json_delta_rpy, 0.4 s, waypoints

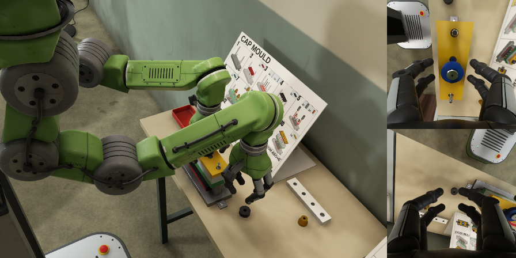R 447 -314 160, 0 0 -100, -36 93 0, 27, tips 18 -22 146, 18 21 146, -18 21 146, -18 -22 146. L 445 -128 128, -1 1 -100, 100 -1 -1, 70, tips 18 43 147, 18 -43 147, -18 -43 147, -18 42 146. Base. Camera 35 -767 920, 37 63 -68, 87 -49 2

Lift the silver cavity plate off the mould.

{"right": {"position": {"x": 0.3, "y": 0.6, "z": -0.3}, "rotation": {"roll": -0.2, "pitch": -0.1, "yaw": -0.4}, "grip": 0.25, "thumb": {"thumb_x": 0.0, "thumb_y": -1.8, "thumb_z": 0.5}, "index": {"index_x": 0.0, "index_y": 3.0, "index_z": 0.6}, "middle": {"middle_x": 0.0, "middle_y": 3.3, "middle_z": 0.6}, "ring": {"ring_x": 0.0, "ring_y": -3.3, "ring_z": 0.6}}, "left": {"position": {"x": 0.4, "y": 0.0, "z": -23.6}, "rotation": {"roll": -0.7, "pitch": -0.5, "yaw": -0.4}, "grip": 0.47, "thumb": {"thumb_x": 0.0, "thumb_y": -5.0, "thumb_z": 0.0}, "index": {"index_x": 0.0, "index_y": 5.0, "index_z": 0.0}, "middle": {"middle_x": 0.0, "middle_y": 5.0, "middle_z": 0.0}, "ring": {"ring_x": 0.0, "ring_y": -5.0, "ring_z": 0.0}}, "base": {"forward": 0.1, "left": 0.4, "turn_left": 0.0}}
